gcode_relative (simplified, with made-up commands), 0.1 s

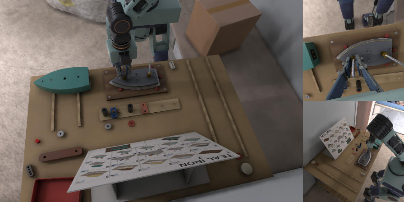R 323 -124 69, 0 0 -100, -12 99 0, 16. Base. Camera 795 -154 747, -43 16 -89, 20 98 7

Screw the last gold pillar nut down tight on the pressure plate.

G91 G1 X0.0 Y0.0 Z0.0 A0.0 B0.0 C0.0 S31.5
